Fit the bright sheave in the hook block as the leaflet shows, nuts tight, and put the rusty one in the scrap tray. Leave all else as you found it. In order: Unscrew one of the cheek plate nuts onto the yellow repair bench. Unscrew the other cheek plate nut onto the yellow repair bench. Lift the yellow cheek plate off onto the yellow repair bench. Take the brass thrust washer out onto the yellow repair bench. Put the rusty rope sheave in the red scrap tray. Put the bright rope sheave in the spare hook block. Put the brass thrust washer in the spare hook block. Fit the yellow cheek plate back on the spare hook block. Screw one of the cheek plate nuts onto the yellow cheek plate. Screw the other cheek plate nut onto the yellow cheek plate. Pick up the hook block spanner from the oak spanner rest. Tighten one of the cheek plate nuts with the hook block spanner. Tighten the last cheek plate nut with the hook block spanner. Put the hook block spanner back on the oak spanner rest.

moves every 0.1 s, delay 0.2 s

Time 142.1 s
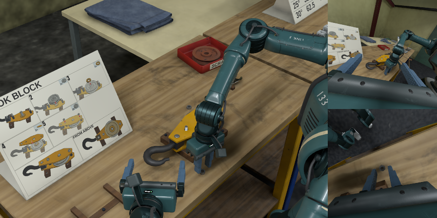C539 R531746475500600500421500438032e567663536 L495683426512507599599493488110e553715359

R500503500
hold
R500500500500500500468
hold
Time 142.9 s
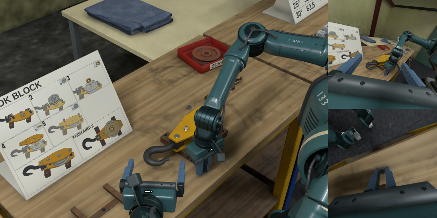C539 R531748475500600500421500438016e567664536 L495683426512507599599493488110e553715359

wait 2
R500496500
R500491500
R500485500
R500479501500499500500
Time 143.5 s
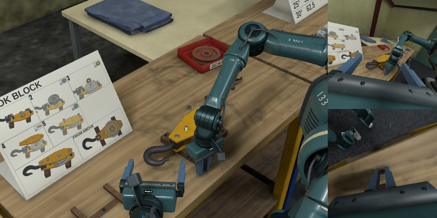C539 R531747475500600500421500438016e567663536 L495683426512507599599493488110e553715359

R498476506500495500500
R495475512500489500500
R490476523501480500500e508486514
R487477532501472499500e510489518
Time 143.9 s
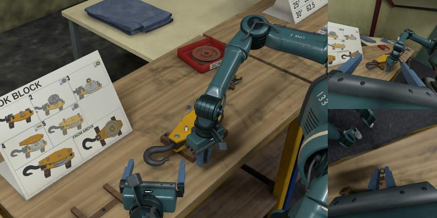C539 R530737478500600500427500432016e569658539 L495683426512507599599493488110e553715359

R485478538500466499500e512494522
R484479540500464500500e512496521
R484480540501465500500e511495517
R485482536501468500500
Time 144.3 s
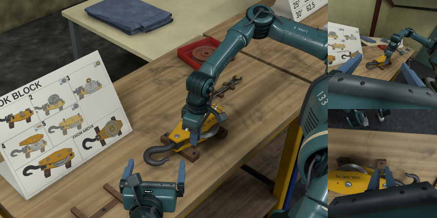C539 R523726496500600499474500403016e574654548 L495683426512507599599493488110e553715359

R490487525501476500500
R494493515501486500500
R497497508501493500500
R499499503500497500500
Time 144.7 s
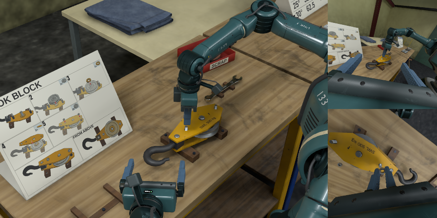C539 R519721505500600500504500400016e577653553 L495683426512507599599493488110e553715359

R499499501500499500500
hold
hold
hold
